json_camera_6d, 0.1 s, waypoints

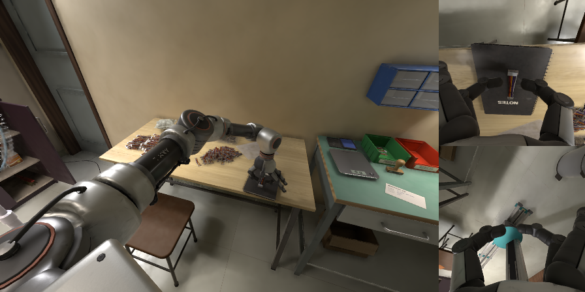R 638 333 307, 3 87 50, 37 45 -81, 18, tips 0 -19 129, 23 103 128, 0 17 130, -23 103 128. L 198 168 810, 0 83 55, -91 -23 35, 28, tips 0 24 129, 23 -103 129, 0 -22 131, -23 -103 129. Base. Camera 1384, 0 -83 -55
{"right": {"position": [0.638, 0.333, 0.307], "rotation": [0.928, -0.209, 0.308, 0.371, 0.454, -0.810], "gripper": 0.018, "thumb": [0.000, -0.019, 0.129], "index": [0.023, 0.103, 0.128], "middle": [0.000, 0.017, 0.130], "ring": [-0.023, 0.103, 0.128]}, "left": {"position": [0.198, 0.168, 0.810], "rotation": [-0.416, 0.502, -0.758, -0.910, -0.230, 0.346], "gripper": 0.028, "thumb": [0.000, 0.024, 0.129], "index": [0.023, -0.103, 0.129], "middle": [0.000, -0.022, 0.131], "ring": [-0.023, -0.103, 0.129]}, "base": [0.000, 0.000, 0.000]}

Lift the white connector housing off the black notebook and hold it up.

{"right": {"position": [0.638, 0.333, 0.307], "rotation": [0.926, -0.210, 0.314, 0.377, 0.453, -0.808], "gripper": 0.018, "thumb": [0.000, -0.019, 0.129], "index": [0.023, 0.102, 0.128], "middle": [0.000, 0.017, 0.130], "ring": [-0.023, 0.102, 0.128]}, "left": {"position": [0.198, 0.170, 0.812], "rotation": [-0.416, 0.502, -0.758, -0.909, -0.230, 0.346], "gripper": 0.028, "thumb": [0.000, 0.024, 0.129], "index": [0.023, -0.103, 0.128], "middle": [0.000, -0.022, 0.131], "ring": [-0.023, -0.103, 0.130]}, "base": [0.000, 0.000, 0.000]}
